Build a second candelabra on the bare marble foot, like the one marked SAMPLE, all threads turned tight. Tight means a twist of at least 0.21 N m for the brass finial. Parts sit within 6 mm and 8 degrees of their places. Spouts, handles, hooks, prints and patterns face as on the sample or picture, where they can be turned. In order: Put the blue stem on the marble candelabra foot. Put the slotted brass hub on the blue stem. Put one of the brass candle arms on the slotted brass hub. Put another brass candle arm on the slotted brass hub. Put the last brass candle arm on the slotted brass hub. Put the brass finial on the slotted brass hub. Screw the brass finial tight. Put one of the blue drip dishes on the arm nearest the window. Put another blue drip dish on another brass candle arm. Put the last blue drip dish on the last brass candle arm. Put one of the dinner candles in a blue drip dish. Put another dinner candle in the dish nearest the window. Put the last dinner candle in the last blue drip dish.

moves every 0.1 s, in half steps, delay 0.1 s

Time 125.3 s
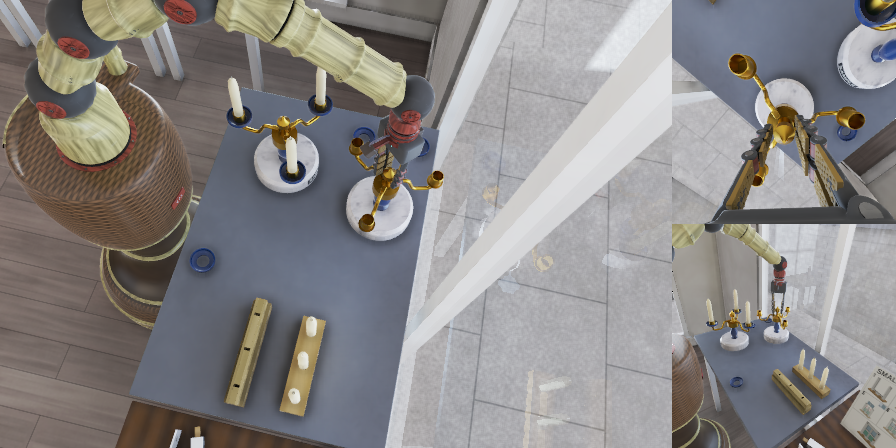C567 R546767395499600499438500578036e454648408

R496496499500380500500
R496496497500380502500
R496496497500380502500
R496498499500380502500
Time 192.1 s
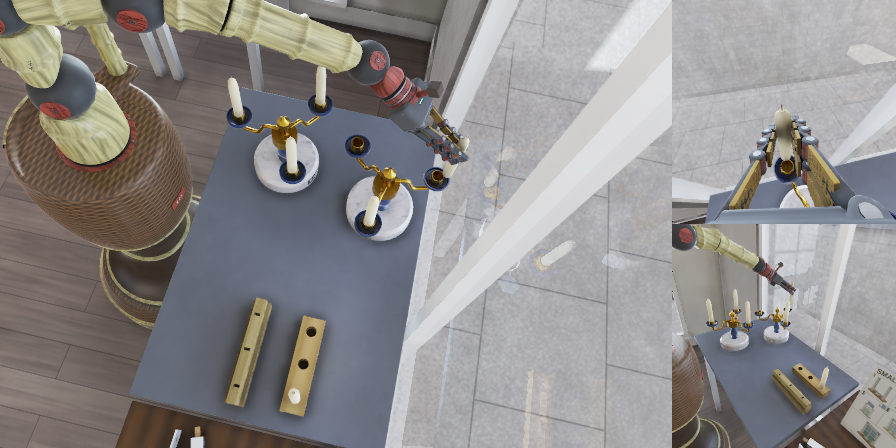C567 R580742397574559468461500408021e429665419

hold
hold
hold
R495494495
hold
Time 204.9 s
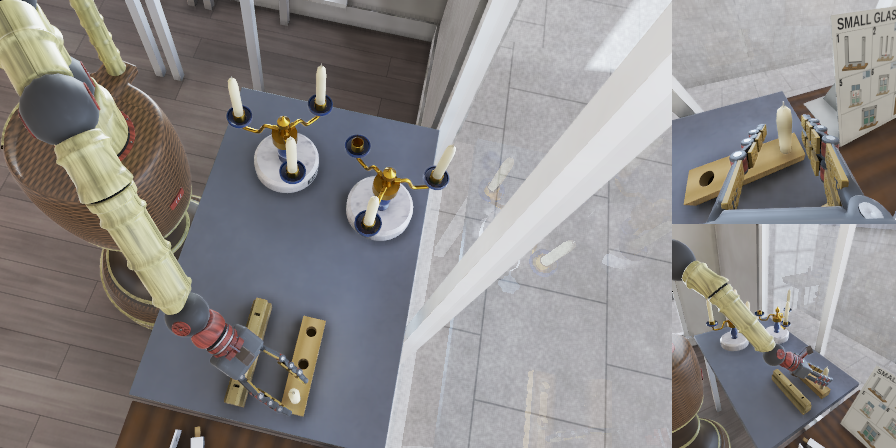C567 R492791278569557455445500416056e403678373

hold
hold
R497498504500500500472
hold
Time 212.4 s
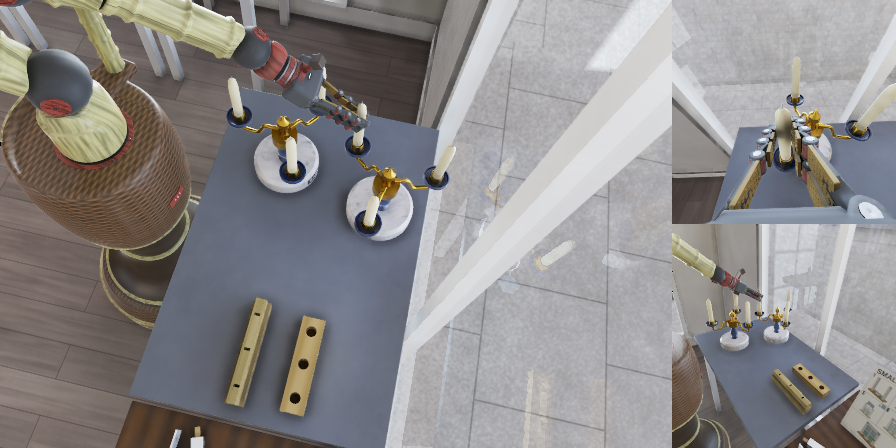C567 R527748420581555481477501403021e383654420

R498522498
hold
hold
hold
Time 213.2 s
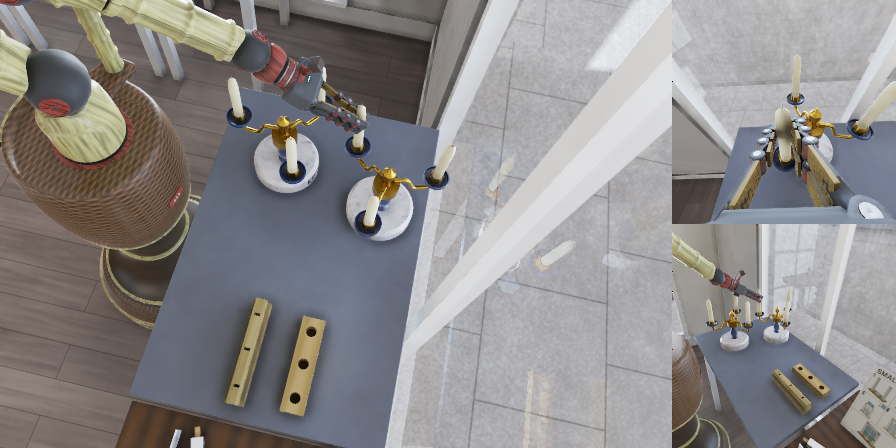C567 R527750420582554481477501403021e385654420

R494550501495500503500
R494550501495500505500
R494546501497500506500
R492546500
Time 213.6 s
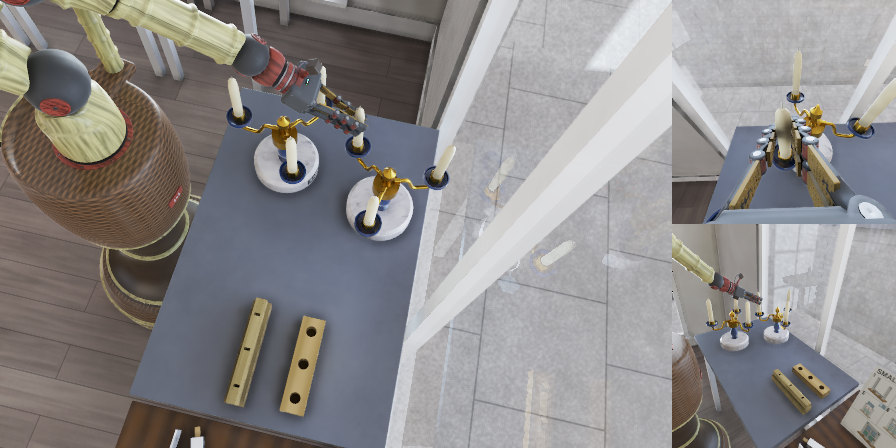C567 R527754421583551478476497403021e388655421

R492544500
R492548498501500506500
R494548497
hold
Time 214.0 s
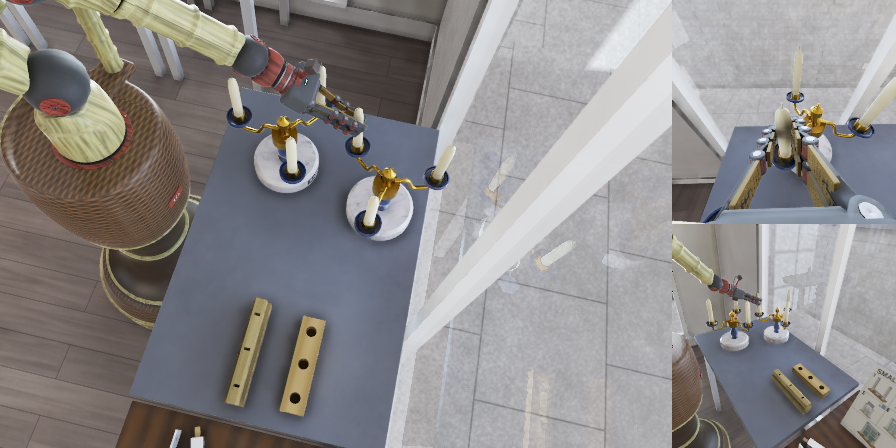C567 R527755421584549477476495403021e390655421

R495548495
hold
hold
R497538493
R498528491506500509518
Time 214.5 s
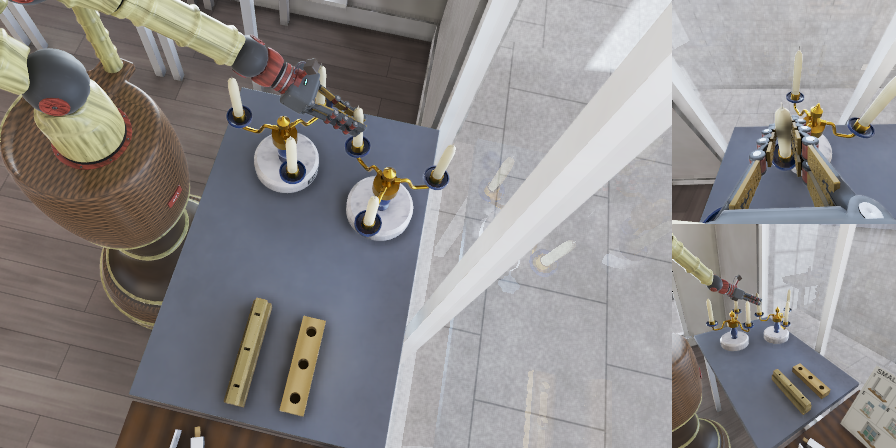C567 R527755421584549477476495403021e390655422

R502520488510500512500
R504514489510500512500
R504506491
R499486496504500503500
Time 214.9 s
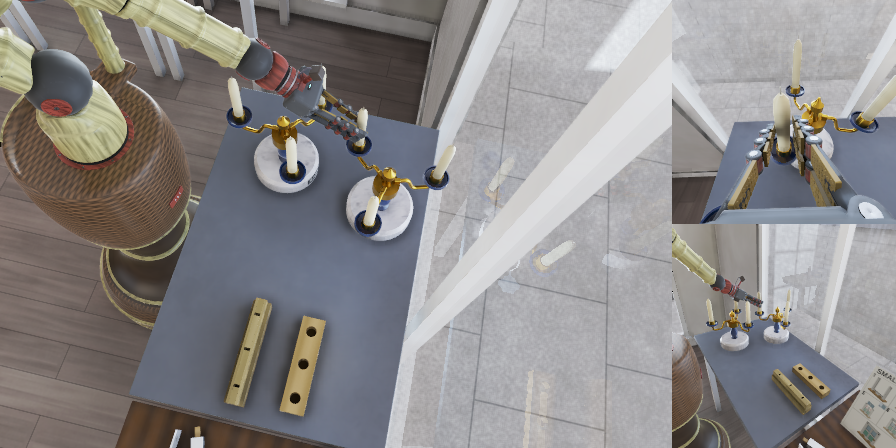C567 R528757420581555479476498403031e391653421

R477484502
R464474507
R449466512
R438456516
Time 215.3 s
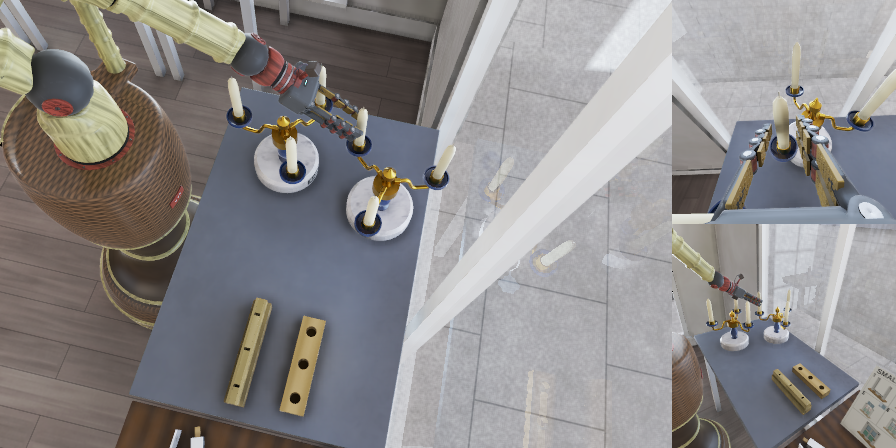C567 R524754421581556480476499403039e388650421

R429444519
R427434518
R436434516
R449440512
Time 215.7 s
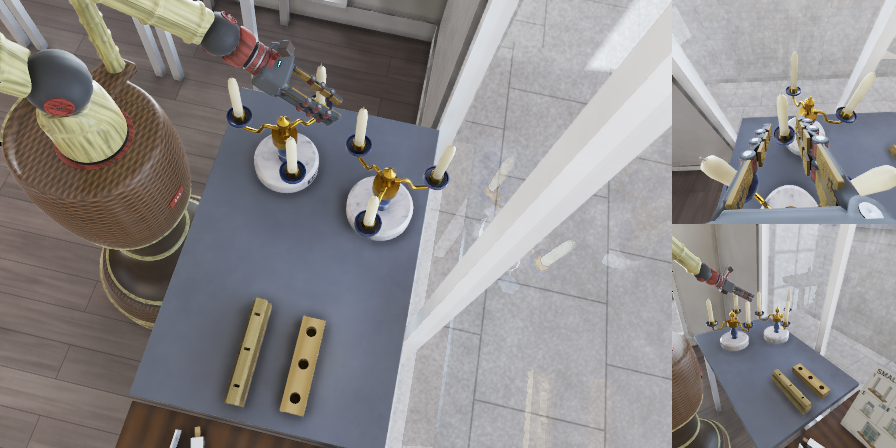C567 R510743424581555480476499403039e375642419

R464456509
R477470504
R487484502
hold
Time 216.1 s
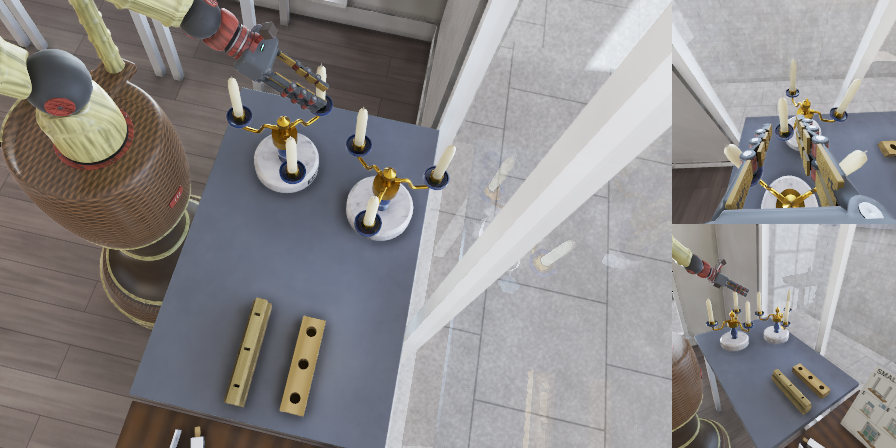C567 R503735426581556480476499403039e366636416

hold
hold
hold
hold
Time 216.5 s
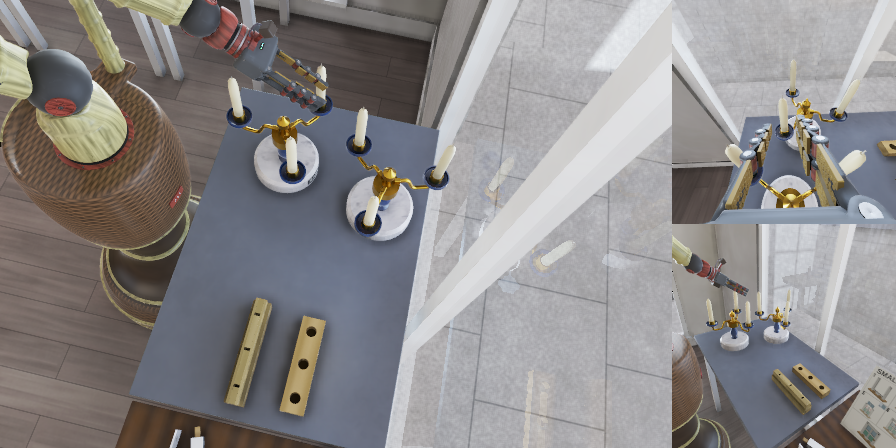C567 R503735426580556480476499403039e366635416

hold
hold
hold
hold
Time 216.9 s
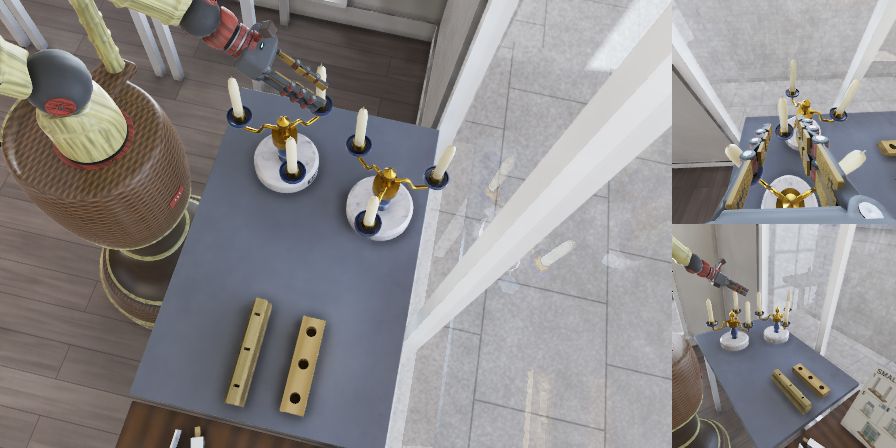C567 R503735426580556480476499403039e366635416

done
